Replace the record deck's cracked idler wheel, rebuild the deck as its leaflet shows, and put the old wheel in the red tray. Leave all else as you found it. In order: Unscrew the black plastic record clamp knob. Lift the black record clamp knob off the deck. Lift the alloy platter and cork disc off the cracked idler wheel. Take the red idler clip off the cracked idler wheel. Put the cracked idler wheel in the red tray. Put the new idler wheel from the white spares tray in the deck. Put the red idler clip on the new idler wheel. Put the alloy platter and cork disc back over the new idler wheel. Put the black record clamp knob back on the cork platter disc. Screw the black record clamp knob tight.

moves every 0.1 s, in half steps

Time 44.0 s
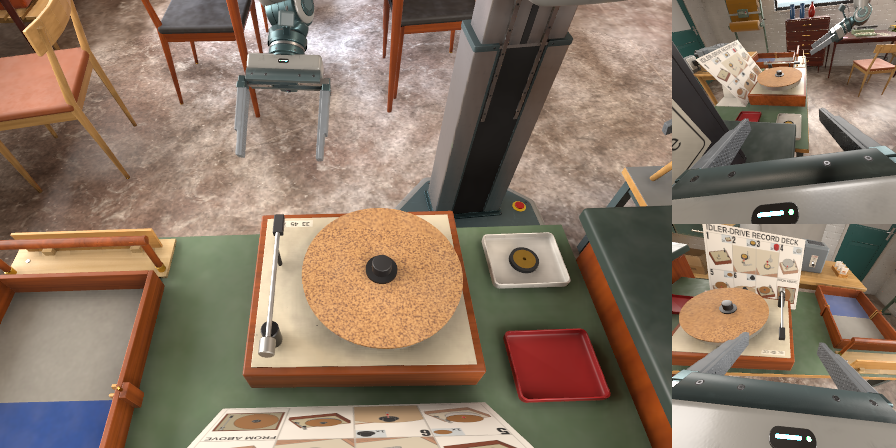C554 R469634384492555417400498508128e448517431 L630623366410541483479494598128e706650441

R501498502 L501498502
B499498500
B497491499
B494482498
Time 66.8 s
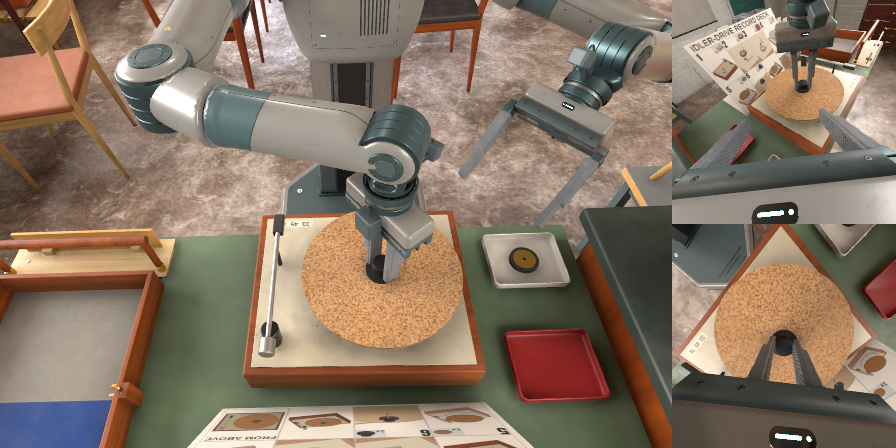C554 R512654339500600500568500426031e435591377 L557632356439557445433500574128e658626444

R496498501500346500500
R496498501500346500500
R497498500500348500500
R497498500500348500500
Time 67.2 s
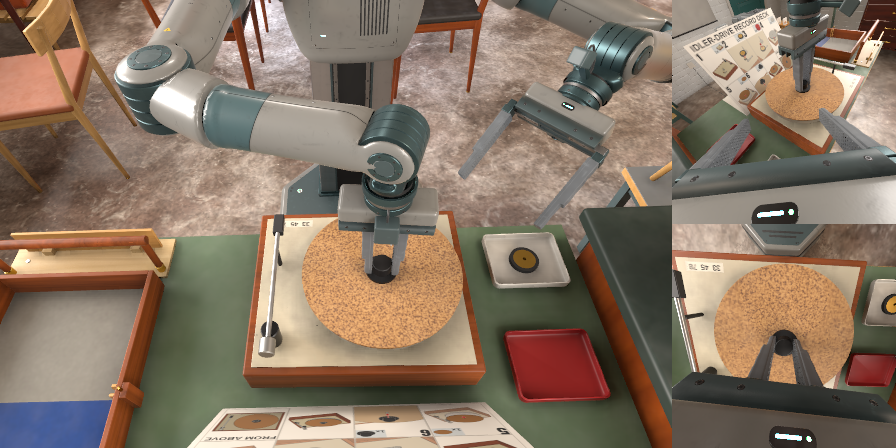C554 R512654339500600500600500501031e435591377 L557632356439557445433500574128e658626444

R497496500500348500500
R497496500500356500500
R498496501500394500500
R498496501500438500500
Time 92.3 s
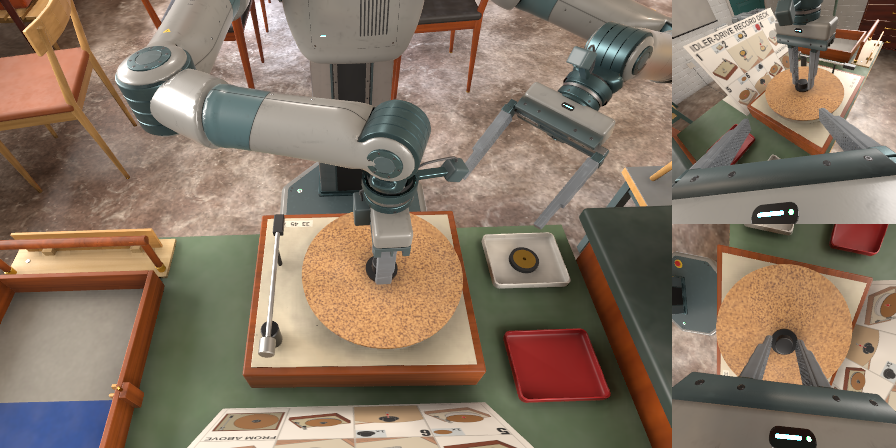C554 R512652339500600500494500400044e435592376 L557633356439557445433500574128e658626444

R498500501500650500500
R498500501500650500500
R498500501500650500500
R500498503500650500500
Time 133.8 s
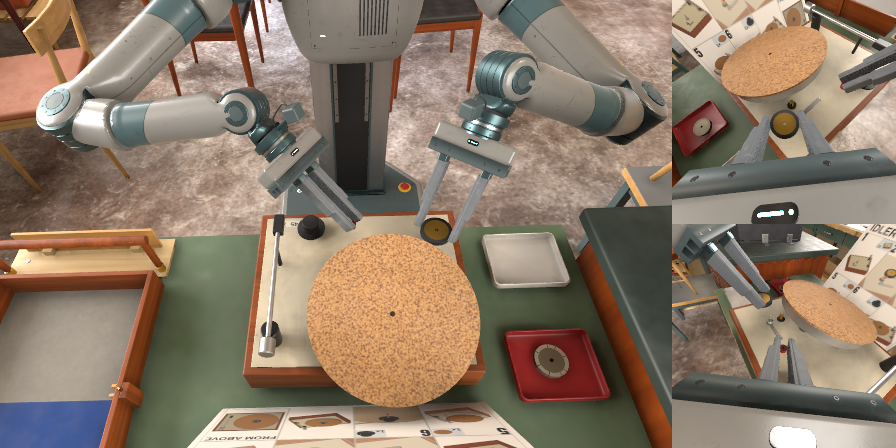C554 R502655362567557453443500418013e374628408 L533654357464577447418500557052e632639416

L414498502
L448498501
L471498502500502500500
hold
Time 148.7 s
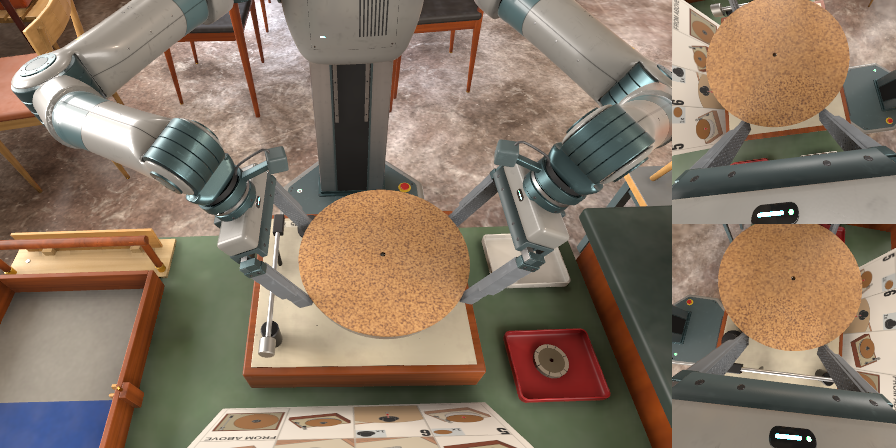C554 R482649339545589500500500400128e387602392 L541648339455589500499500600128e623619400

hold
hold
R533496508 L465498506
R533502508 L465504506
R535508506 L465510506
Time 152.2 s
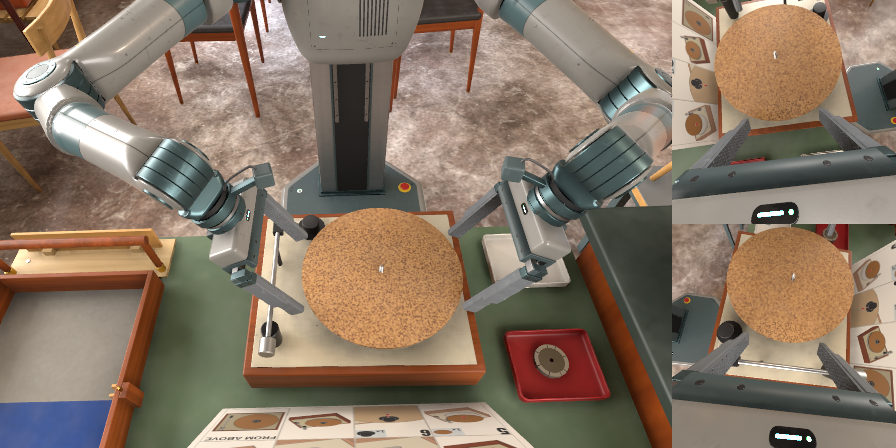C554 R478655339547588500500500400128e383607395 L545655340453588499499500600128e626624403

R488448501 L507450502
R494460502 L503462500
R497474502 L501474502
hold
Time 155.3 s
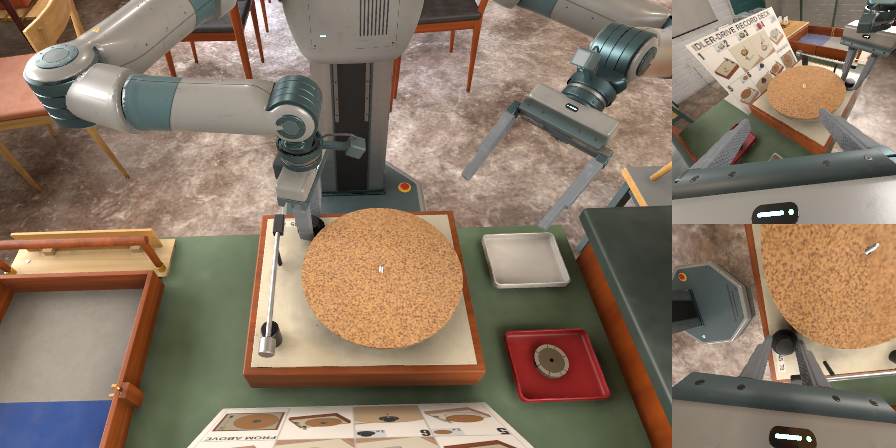C554 R481663368500600500475500403044e398596386 L558633356439557445433500574128e659623446

hold
hold
R497498500
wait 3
R497500502500500500460
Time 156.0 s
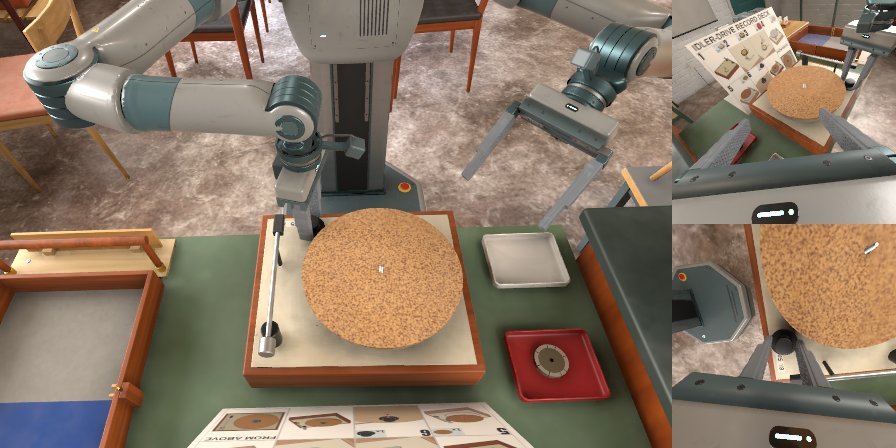C554 R481663368500600500475500403044e398596386 L558633356439557445433500574128e659623445

R498500504500500500460
R498500504500500500469
hold
R498494501500498500500
R498474501500490500500
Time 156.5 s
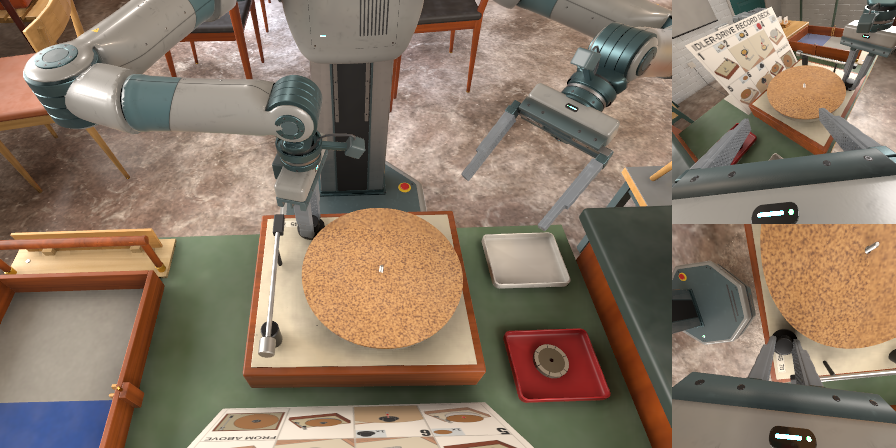C554 R481663368500600500475500403030e398596386 L558633356439557445433500574128e659623445

R498446501500478500500
R501422502500468500500e503450500
R503412500500464500500
R510422493500460500500
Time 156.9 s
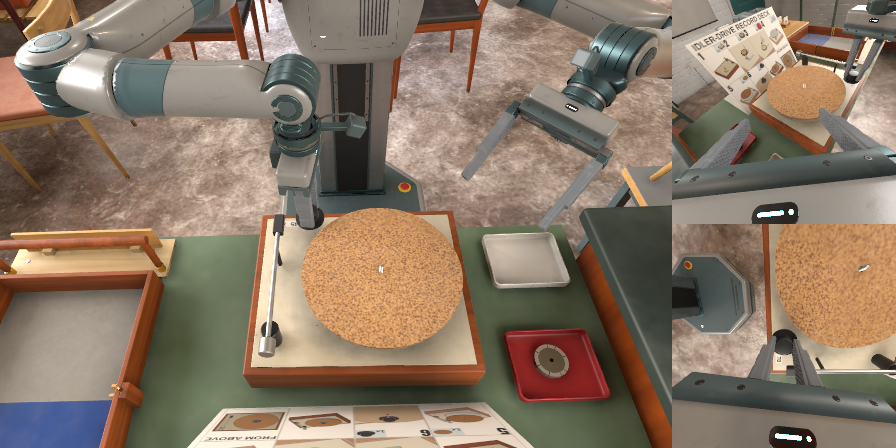C554 R481654368500600500489500401030e398589386 L558633356439557445433500574128e659623445

R520438483500458500500
R530460473500454500500
R535480466500452500500
R541492462500452500500
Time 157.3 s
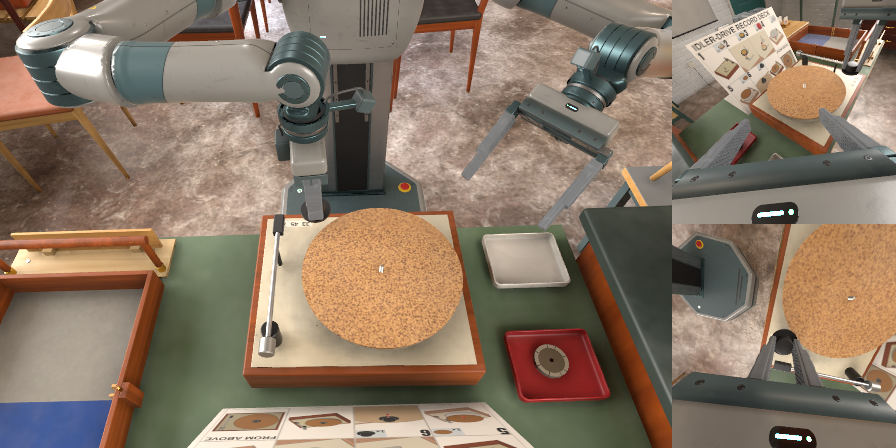C554 R485646364500600500513500401030e403585384 L558633356440557445433500574128e659623445

R544498459499452498500
R548498457499452498500
R546500455497452500500
R546500455497452500500
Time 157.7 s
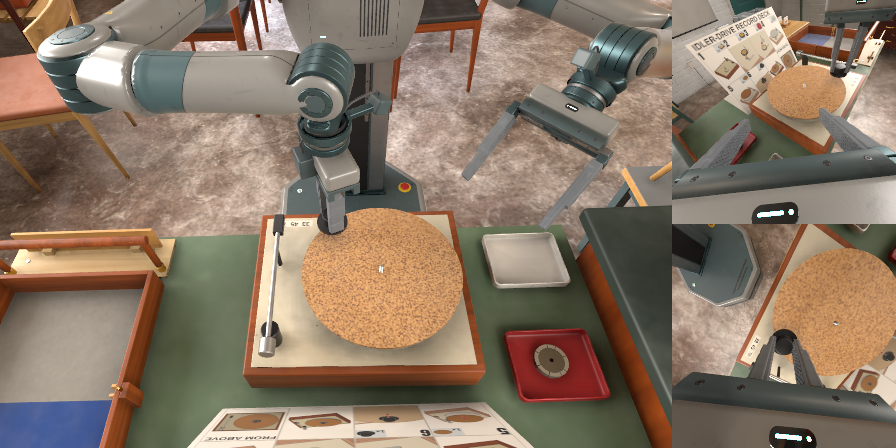C554 R493646357500600501539501408030e412586381 L558633356440557445433500574128e659623445

R546500455497452500500
R548500457500452500500
R546498455500452500500
R548498454499452498500
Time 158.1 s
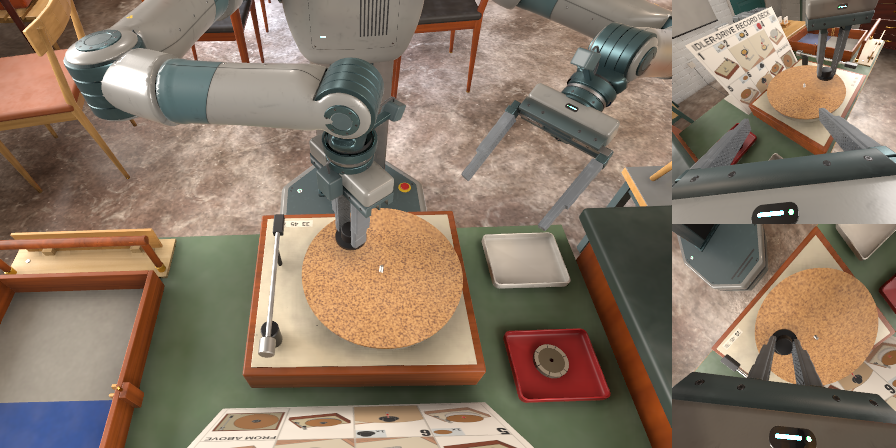C554 R501646350500600501562501422030e421587379 L558633356440557445433500574128e659623445

R548498454497452500500
R548500457497452500500
R543500460497456500500
R532500469499466498500
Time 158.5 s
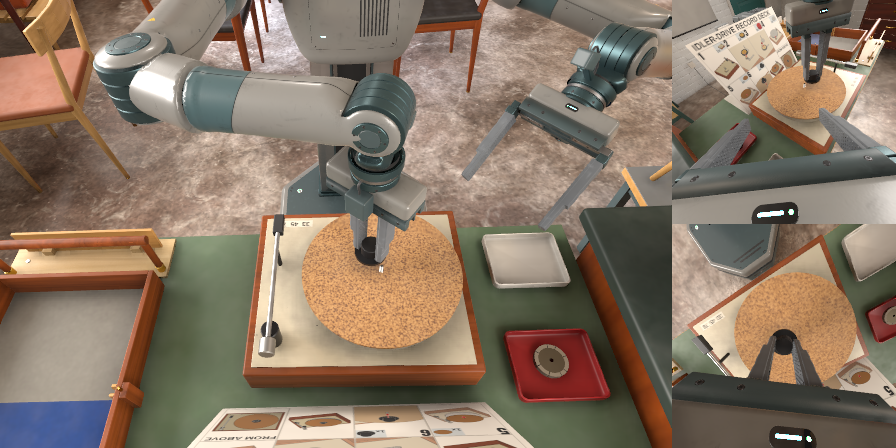C554 R508646343500600501580501441030e431587377 L558633356440557445433500574128e659623445

R522498479499476498500
R513498488499486498500
hold
R503498498498496501500
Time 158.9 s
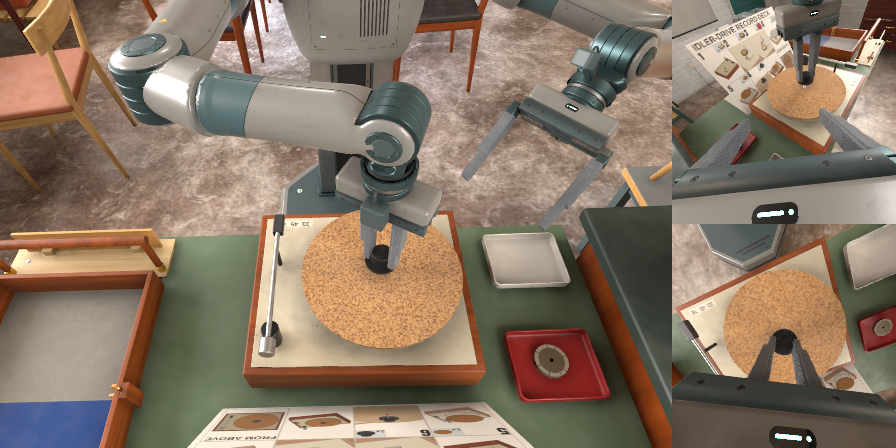C554 R512646339500600500586500450030e435587377 L558633356439557445433500574128e659623445

hold
R498498501500498500500
hold
hold
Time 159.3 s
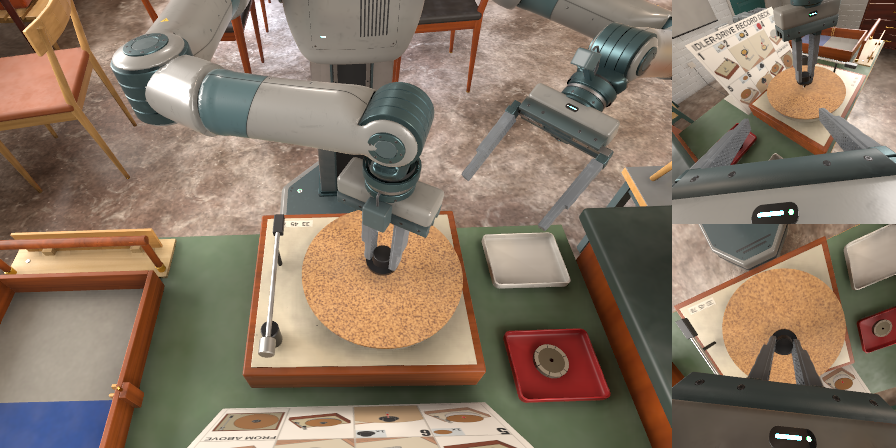C554 R512646339500600500587500451030e436587377 L558633356439557445433500574128e659623445

hold
R498500501
R498504501
R498508501
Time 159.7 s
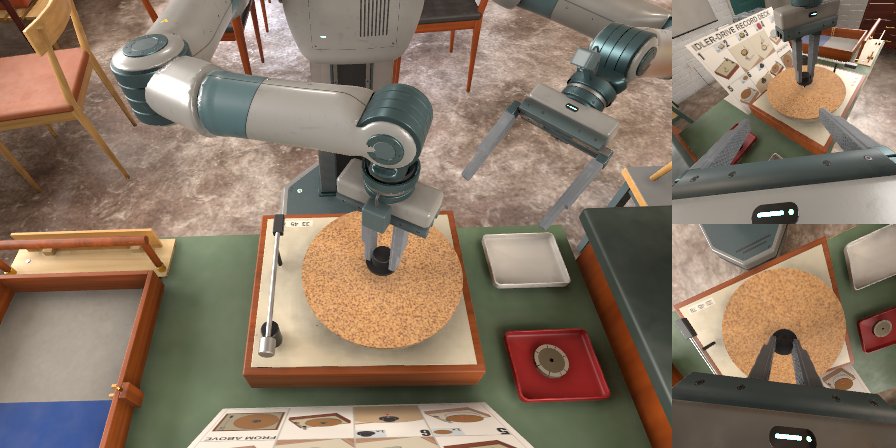C554 R512647339500600500587500451030e436588377 L558633356439557445433500574128e659623445

R497510502
R497510502
R497510502
R497510502
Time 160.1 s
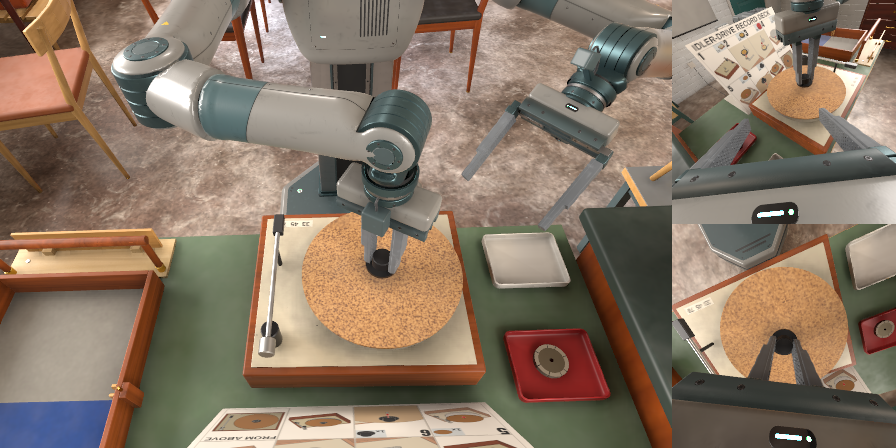C554 R512649339500600500587500451030e435589377 L558633356439557445433500574128e659623445

R498512501
R498512501
R498512501
R500510503
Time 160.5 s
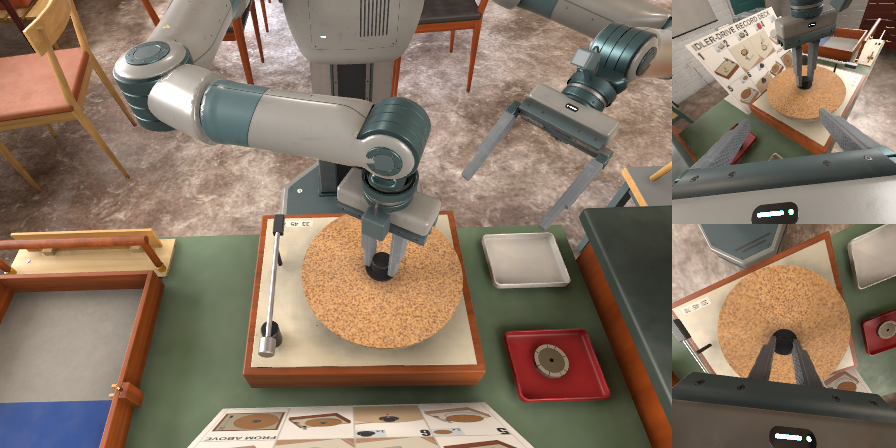C554 R512651339500600500587500451030e435590377 L558633356439557445433500574128e659623445

R498510504
R498508504
hold
hold
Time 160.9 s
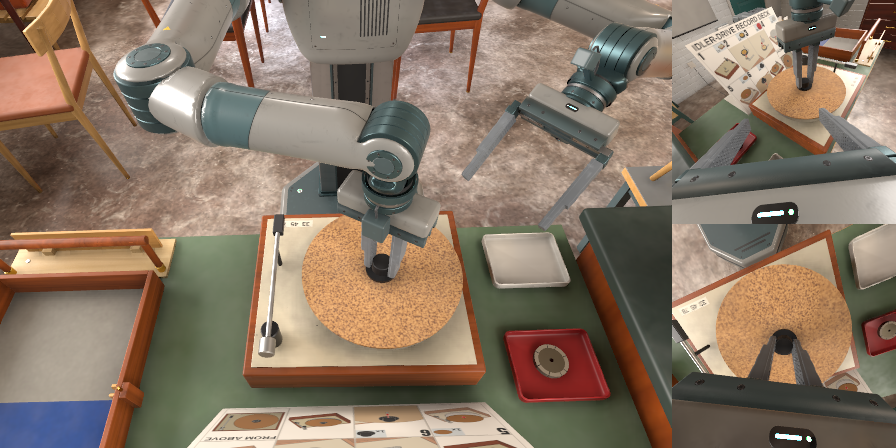C554 R512652339500600500587500451030e435591377 L558633356439557445433500574128e659623445

R497502502500544500500
R497502502500586500500
R497502502500622500500
R497502502500636500500
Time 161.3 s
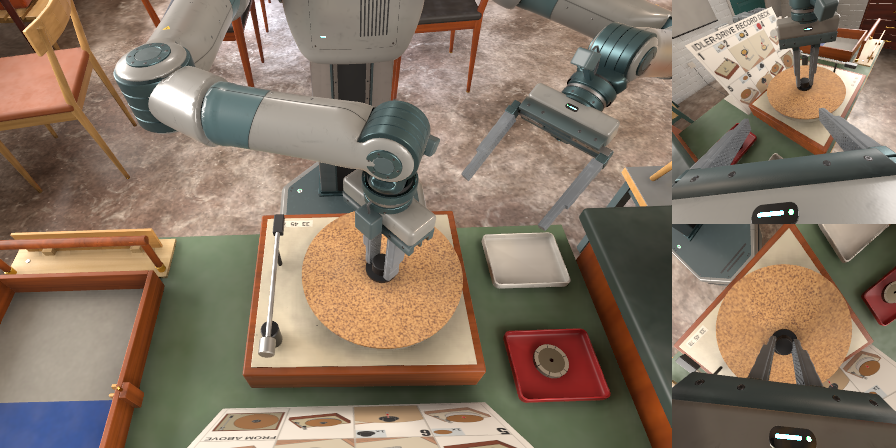C554 R512652339500600500558500418030e435591377 L558633356439557445433500574128e659623445

R497502502500640500500
R497502502500642500500
R497502502500642500500
R498502504500642500500
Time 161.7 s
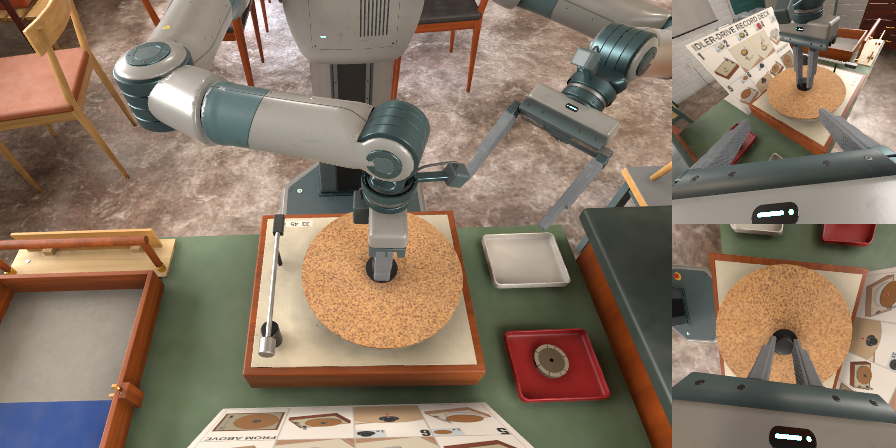C554 R512652339500600500485500401030e435590377 L558633356439557445433500574128e659623445

R498502504500642500500
R498502504500642500500e503492500
R498502504500642500500
R498502504500642500500
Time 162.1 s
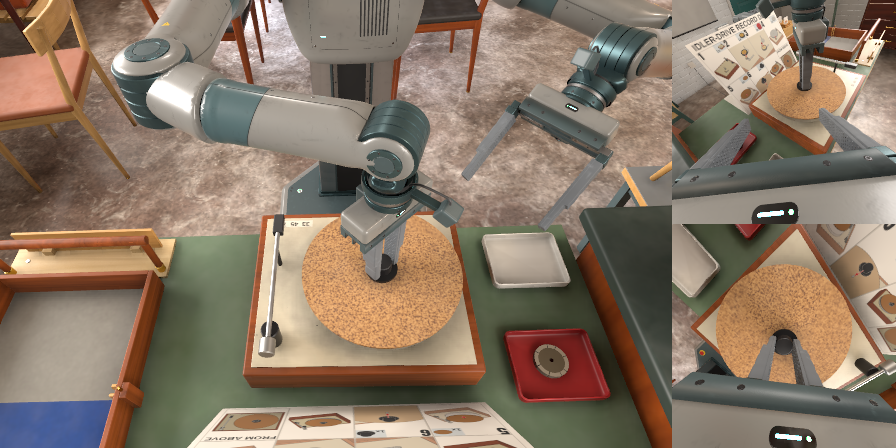C554 R512652339500600500420500440030e435589377 L558633356439557445433500574128e659623445

R498502504500640500500
R498502504500640500500
R498502504502642499500
R498502504502642499500
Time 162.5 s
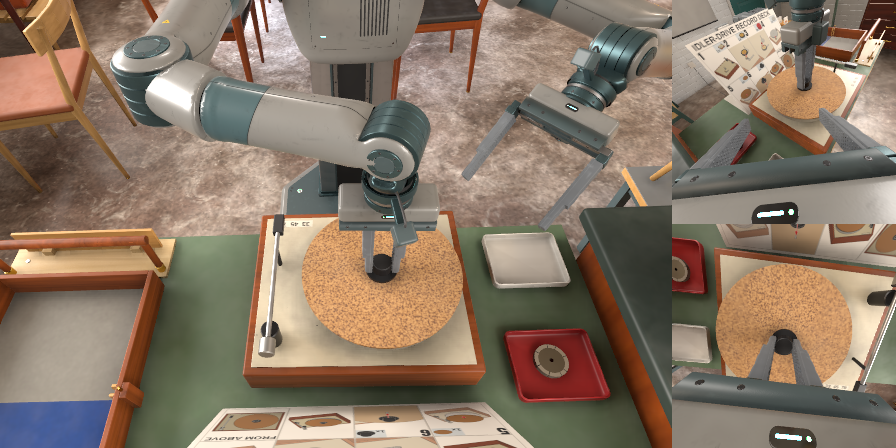C554 R512652339500600500401500512030e435588377 L558633356439557445433500574128e659623445

R498502504502642499500
R498502504500642500500
R500502503500642500500
R500502503500642500500
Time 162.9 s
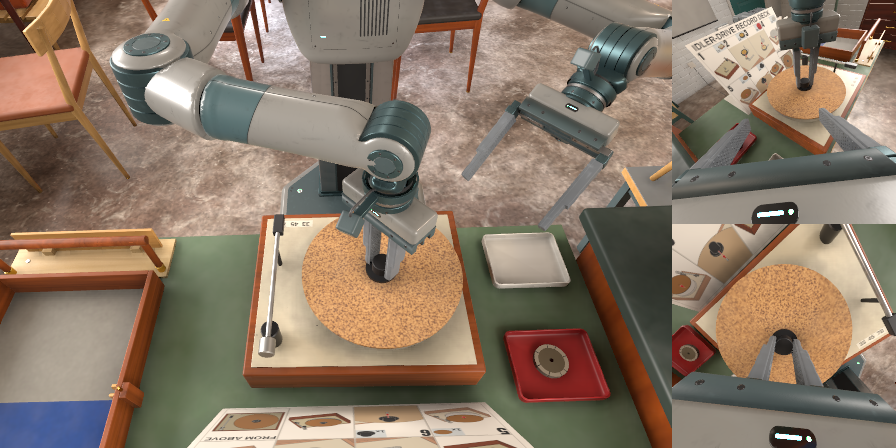C554 R512652339500600500438500578030e435587377 L558633356439557445433500574128e659623445

R500502503500642500500
R500500503500634500500
R500500503500598500500
R500500503500558500500
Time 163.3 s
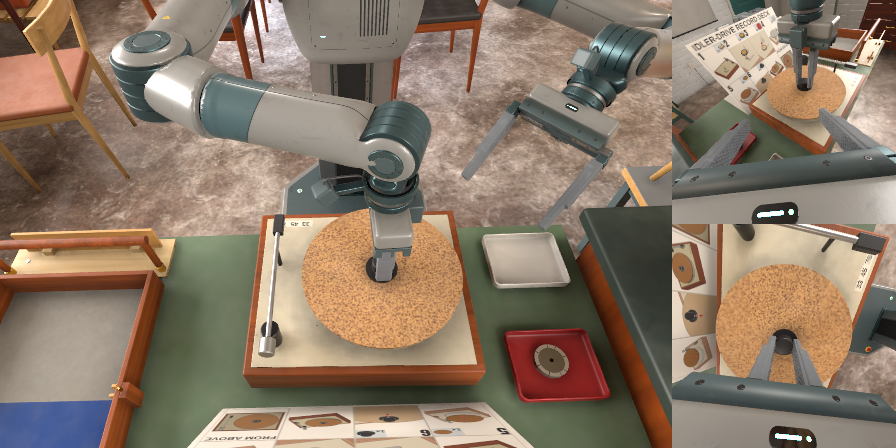C554 R512652339500600500499500600030e435586377 L558633356439557445433500574128e659623445

hold
hold
hold
hold
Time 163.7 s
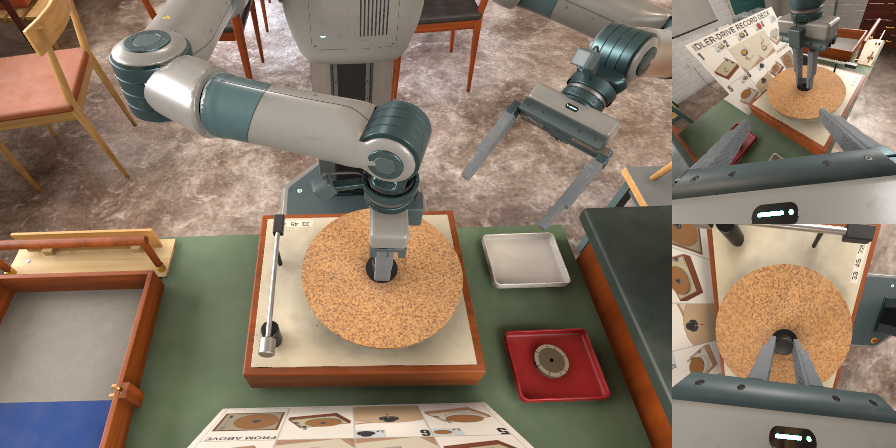C554 R512652339500600500506500600030e435586377 L558633356439557445433500574128e659623445

R500502503499494498514
R500502503499482498500
R498500504500442500500
R497496502500402500500
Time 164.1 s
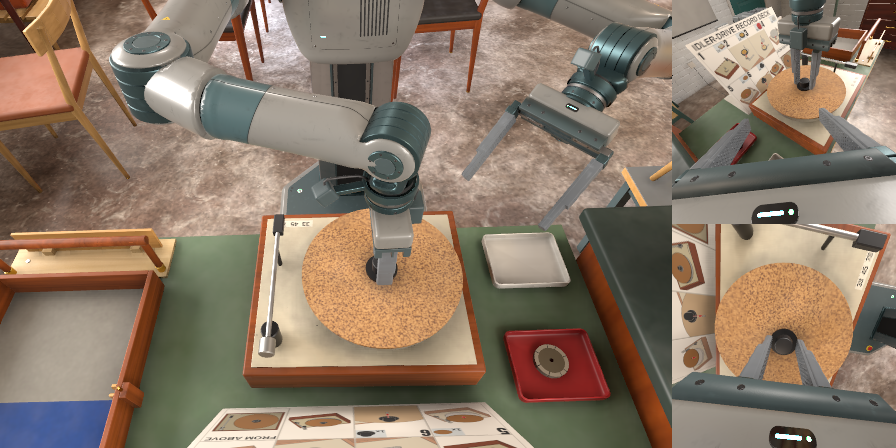C554 R512653339500600500489500599044e435587377 L558633356439557445433500574128e659623445

R497496502500370500500
R498498501500356500500
R497498500500350500500
R498498501500348500500
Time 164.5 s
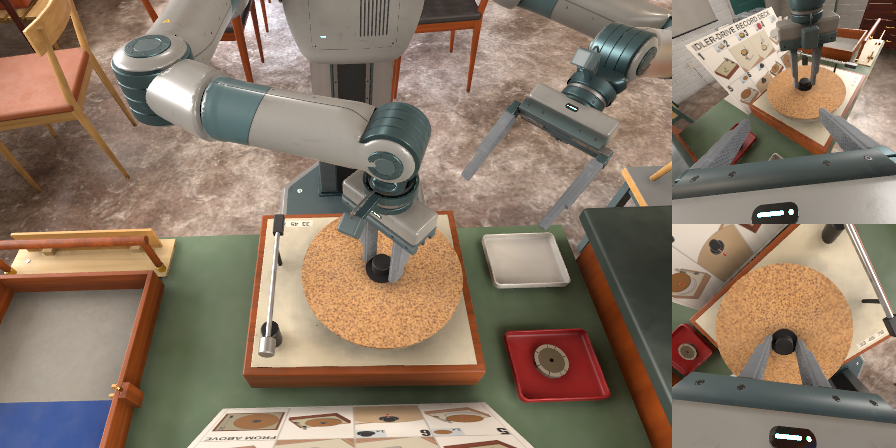C554 R512653339500600500422500563044e435588377 L558633356439557445433500574128e659623445

R497498502499348498500
R498498504499348498500
R497498502499350498500
R497498502500350500500
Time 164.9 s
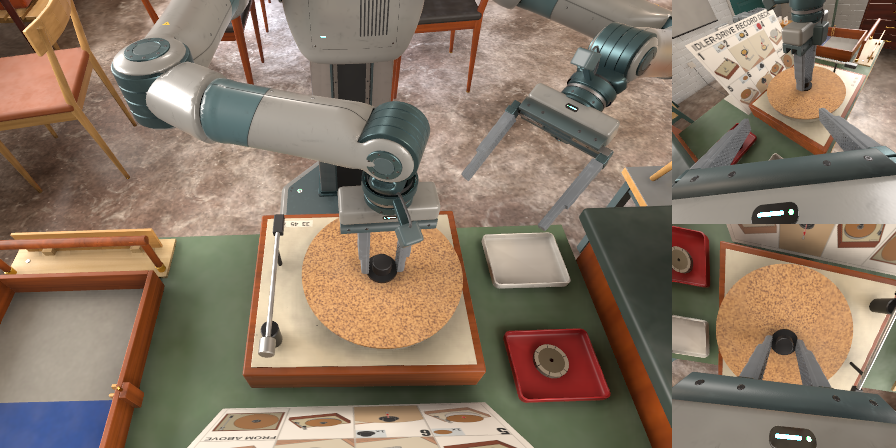C554 R512653339500600500401500485044e435589377 L558633356439557445433500574128e659623445

R498498501500350500500
R498498501500348500500
R498498501499348498500
R497498502499348498500
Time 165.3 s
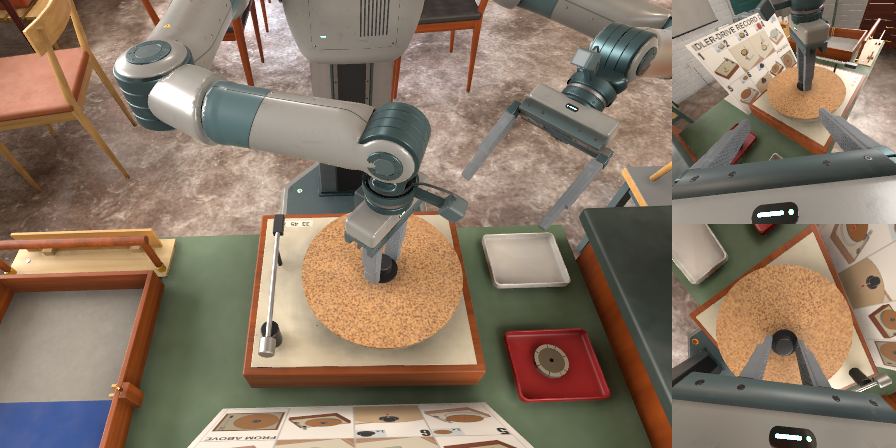C554 R512653339500600500445500417044e435590377 L558633356439557445433500574128e659623445

R497498502499348498500
R497498502498348501500
R498498501498348501500
R500498503500348500500
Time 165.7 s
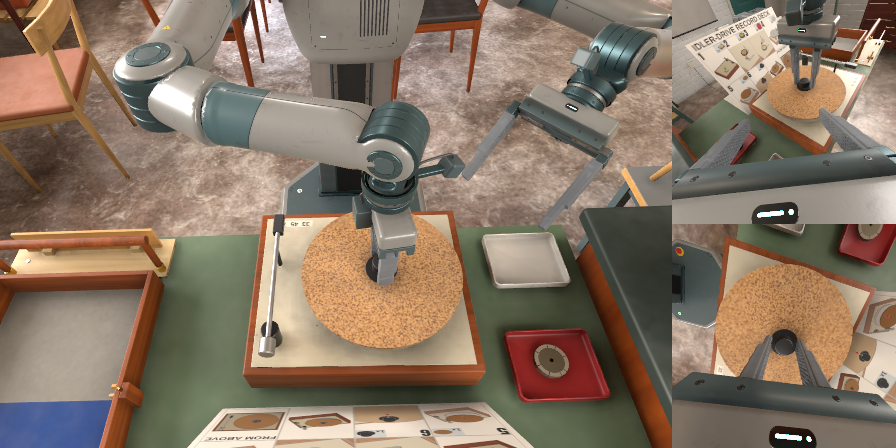C554 R512653339500600500525500403044e435590377 L558633356439557445433500574128e659623445

R500498503500350500500
R497498502500350500500
R497498502500350500500
R497498502500348500500
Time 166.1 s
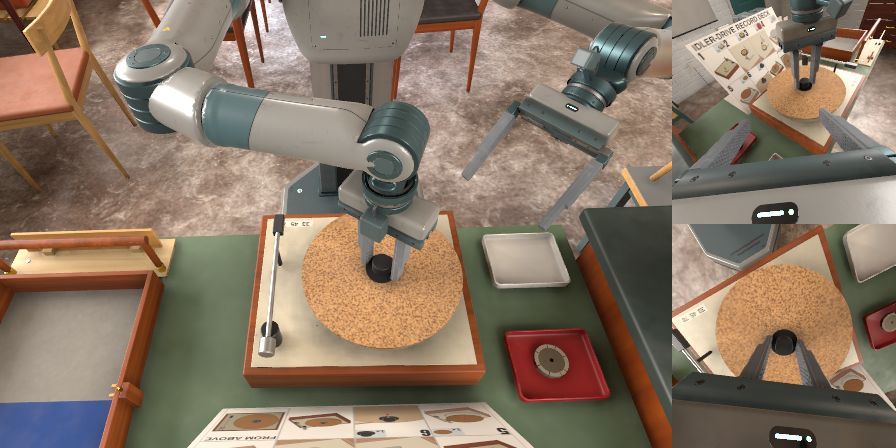C554 R512653339500600500588500453044e435591377 L558633356439557445433500574128e659623445

R498498501500348500500
R498498501500348500500
R498498501500348500500
R498498504500356500500
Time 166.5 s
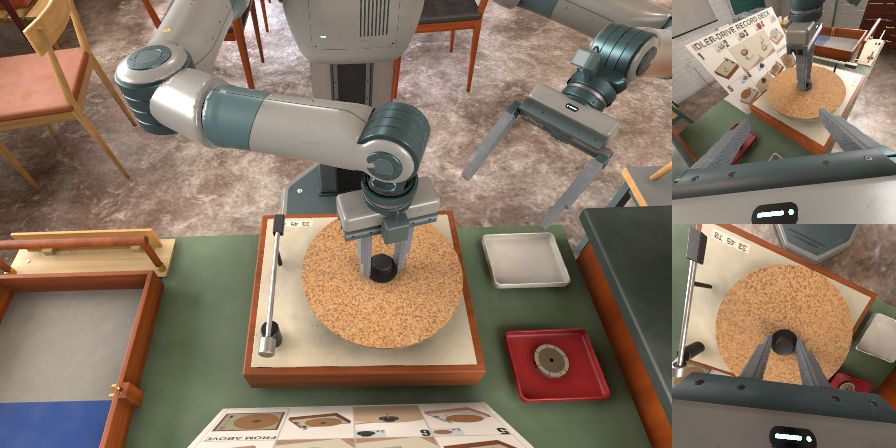C554 R512653339500600500594500534044e435591377 L558633356439557445433500574128e659623445

R498498504499394498500
hold
hold
R498498501
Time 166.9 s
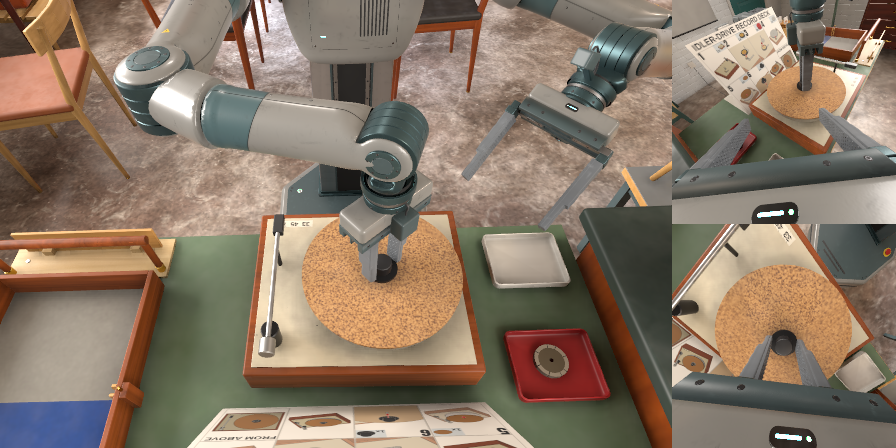C554 R512653339500600500576500565044e435592377 L558633356439557445433500574128e659623445

hold
hold
R498498501500500500460
R498498501500500500460
R497498502500500500461
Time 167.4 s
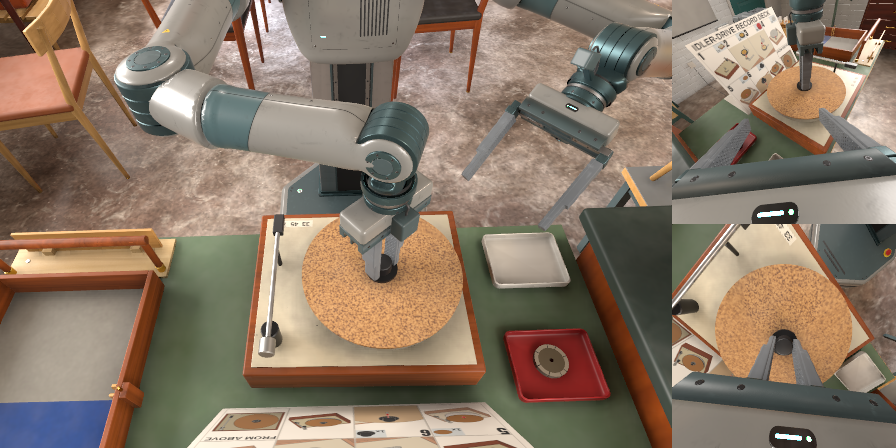C554 R512653339500600500576500565030e435592377 L558633356439557445433500574128e659623445

hold
R497498502500524500500
R497498502500568500500
R497498502500612500500
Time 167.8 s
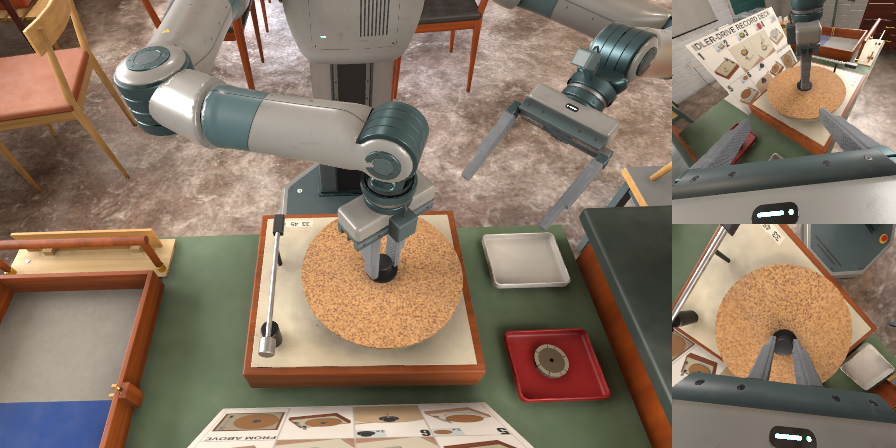C554 R512653339500600500587500549030e435592377 L558633356439557445433500574128e659623445

R500498503500638500500
R498498501500648500500
R498498501500650500500
R498498501500650500500
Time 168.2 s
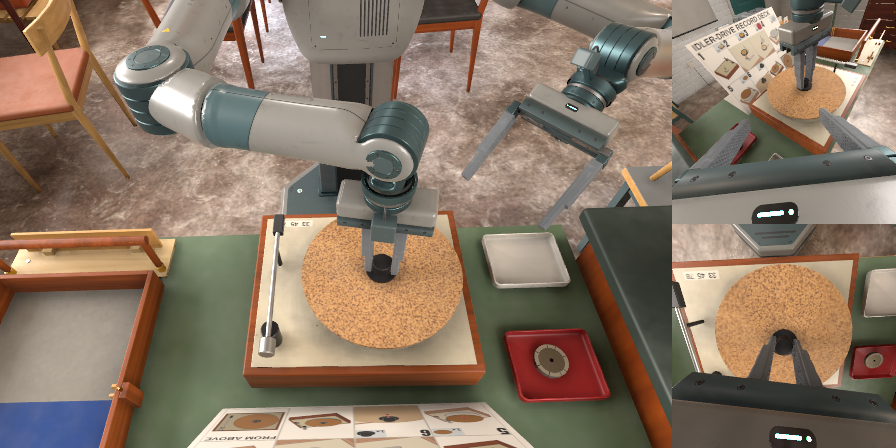C554 R512653339500600500596500472030e435591377 L558633356439557445433500574128e659623445

R497498502500652500500
R497498502502652499500e504494499
R497498502502652499500
R497498502502652499500
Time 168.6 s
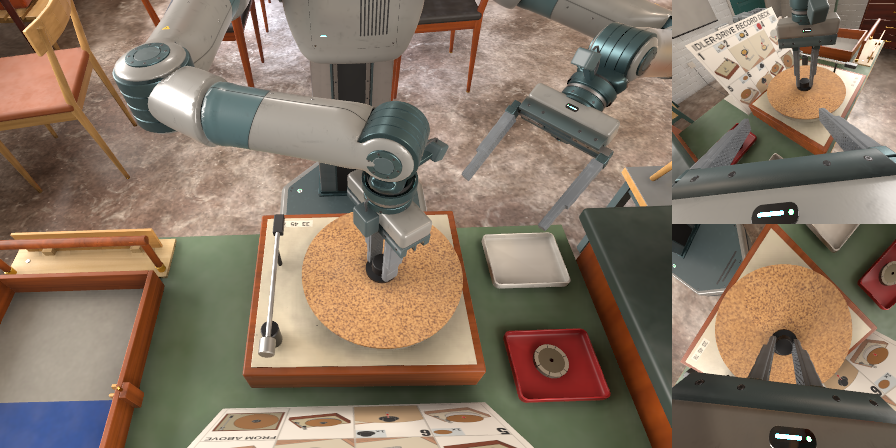C554 R512653339500600500543500410030e435591377 L558633356439557445433500574128e659623445

R497498502502652499500
R498498504502652499500
R498498504502652499500
R498498504502652499500
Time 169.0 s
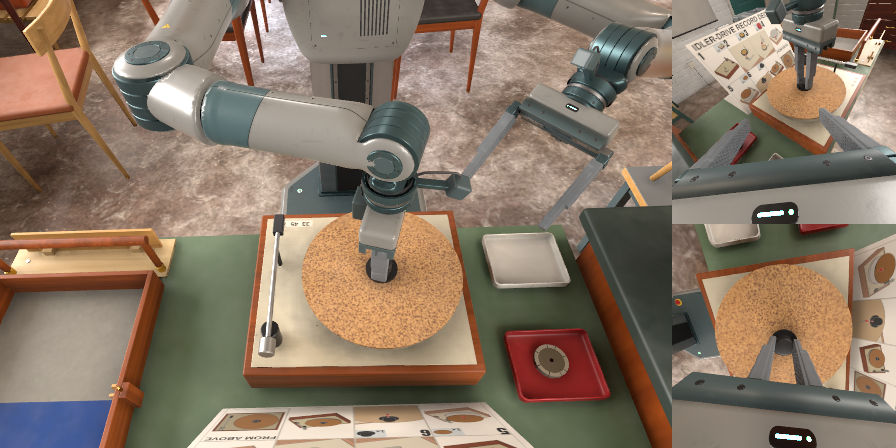C554 R512653339500600499462499407030e435590377 L558633356439557445433500574128e659623445

R498498504502650499500
R498498504502650499500 L497496502
R498498504502652499500
R498498504502652499500
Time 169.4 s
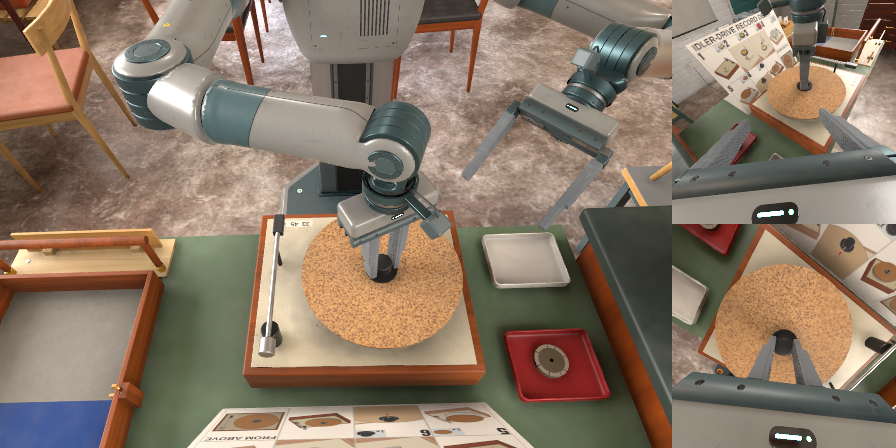C554 R512653339500600500406499466030e435589377 L558633356439557445433500574128e659623445

R498498504502652499500
R498498504502652499500
R498498504500652497500
R498498504499652498500
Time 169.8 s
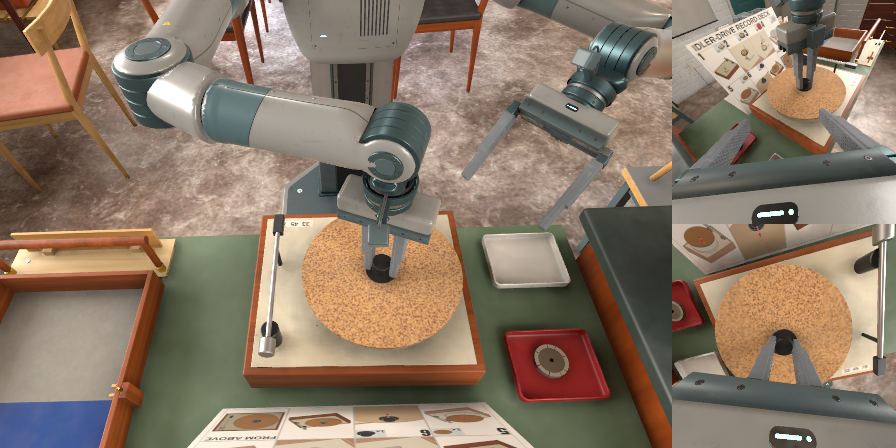C554 R512653339499600500411500547030e435589377 L558633356439557445433500574128e659623445

R500498503499650498500
R500498503499650498500
R500498503499652498500e503492500
R500498503499628498500
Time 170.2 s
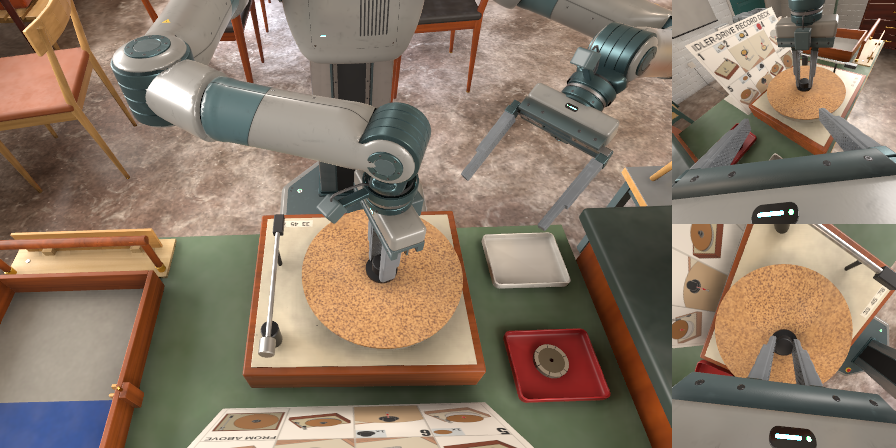C554 R512653339500600500475500597030e435588377 L558633356439557445433500574128e659623445

R500498503499582498500
R500498503499540498500
hold
hold
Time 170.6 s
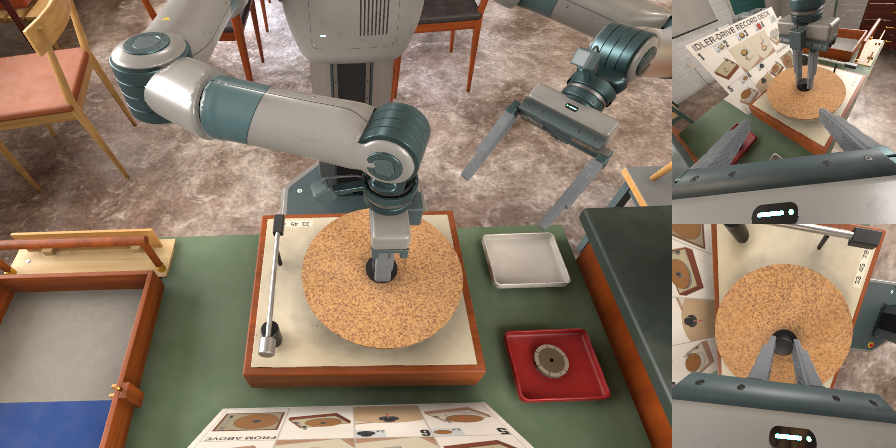C554 R512653339500600500500500600030e435587377 L558633356439557445433500574128e659623445

hold
R500498503500494500514
R500498503500480500500
R498498501500442500500
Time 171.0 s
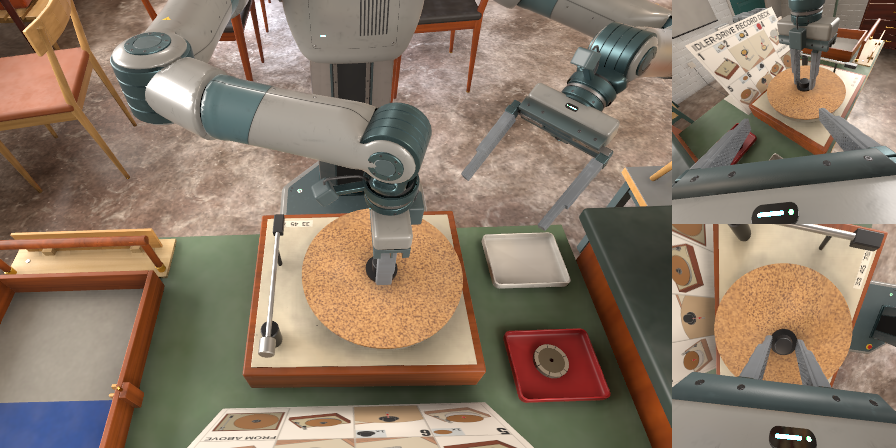C554 R512653339500600500495499600044e436587377 L558633356439557445433500574128e659623445

R497496502499402498500
R496498501499370498500
R497498502499356498500
R497498502500350500500
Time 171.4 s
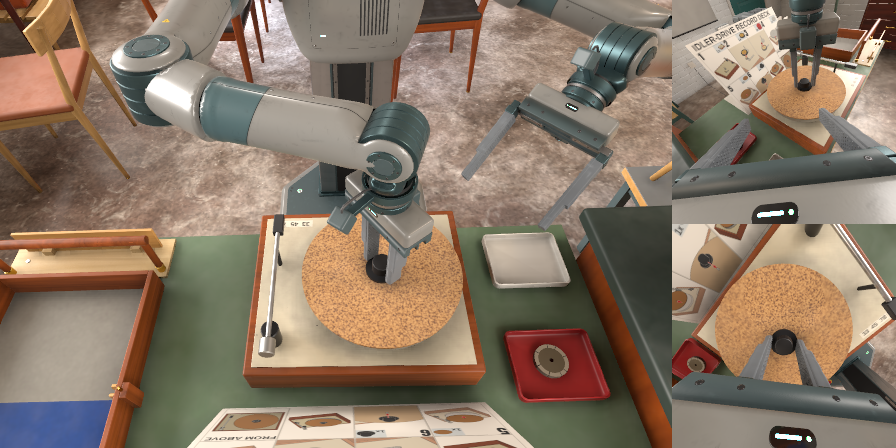C554 R512653339500600500433500575044e435588377 L558633356439557445433500574128e659623445

R498498501500348500500
R498498501500348500500
R498498501499348498500
R500498503499348498500
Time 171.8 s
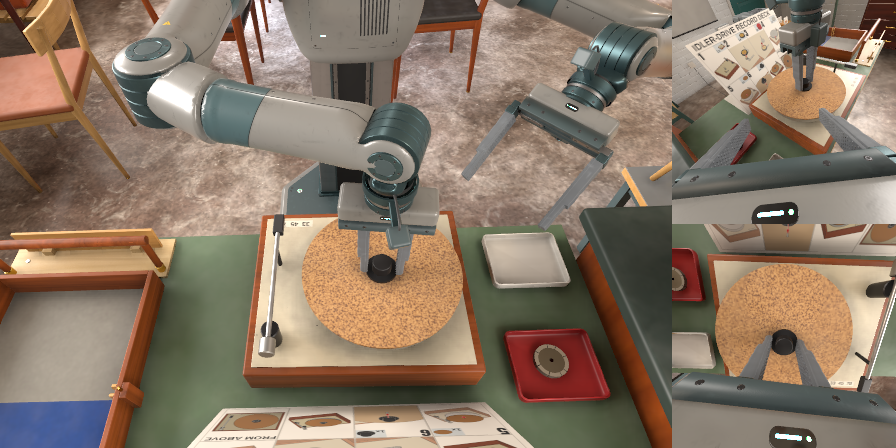C554 R512653339500600500400500500044e435589377 L558633356439557445433500574128e659623445

R498498504499348498500
R497498502500350500500
R498498501500350500500
R498498501500350500500
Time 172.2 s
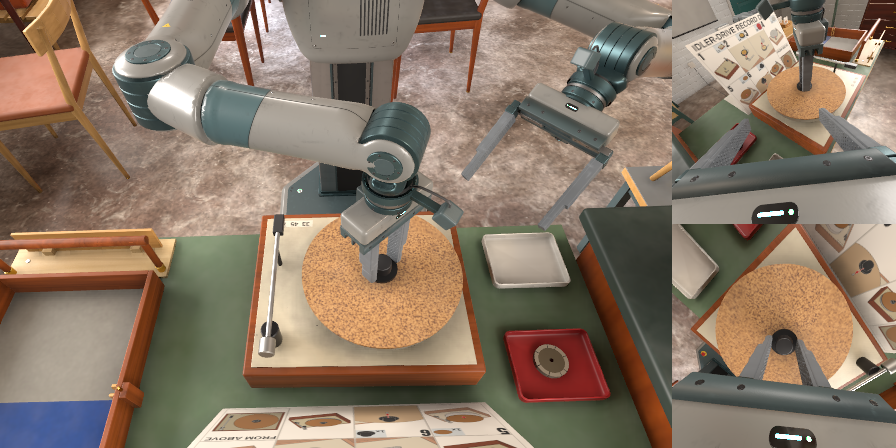C554 R512653339500600500432500426044e435590377 L558633356439557445433500574128e659623445

R498498501499348498500
R497498502499348498500
R497498502499348498500
R497498502500348500500
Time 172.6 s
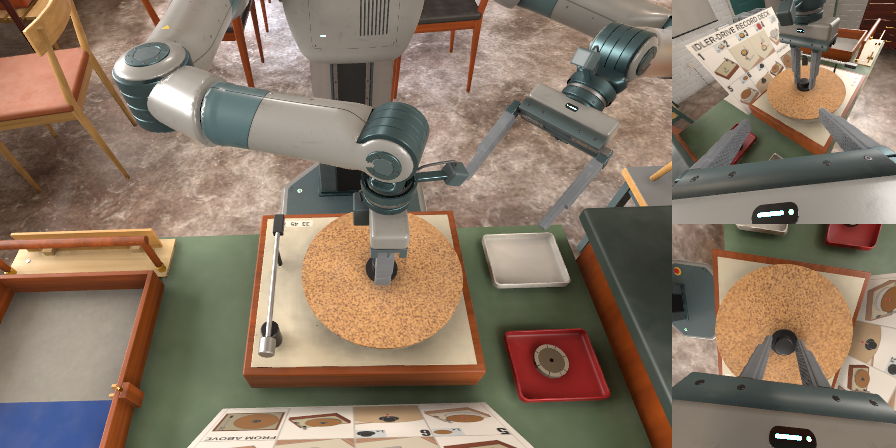C554 R512653339500600500509500400044e435590377 L558633356439557445433500574128e659623445

R500498503500348500500
R500498503500348500500
R500498503500350500500
R497498502500350500500
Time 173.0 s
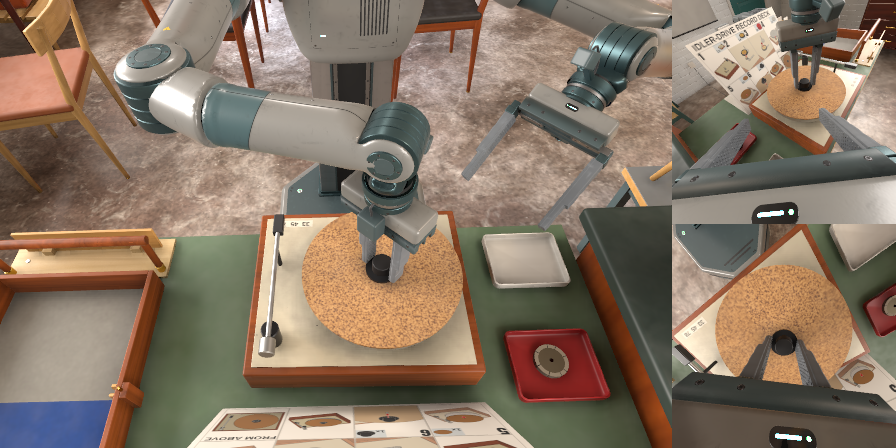C554 R512653339500600500580500440044e435591377 L558633356439557445433500574128e659623445

R497498502500350500500
R498498501500348500500
R498498501500348500500
R498498501499348498500
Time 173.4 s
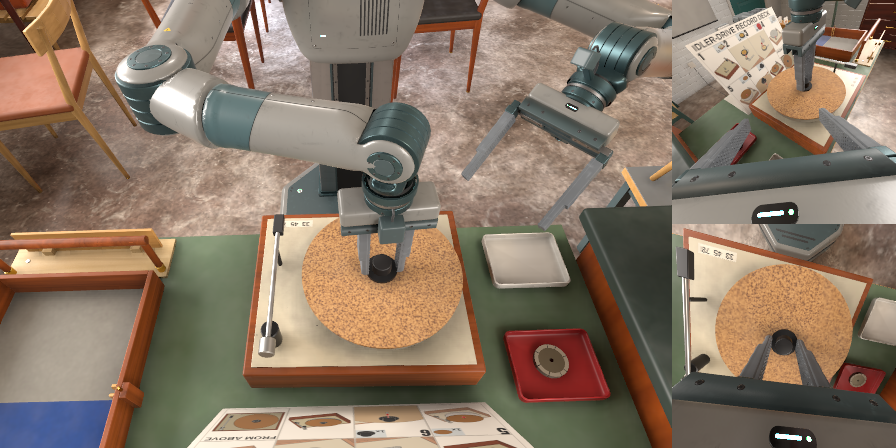C554 R512653339500600501598500519044e435591377 L558633356439557445433500574128e659623445

R498498501499356498500
R497498502499394498500
hold
R498498504498476501500
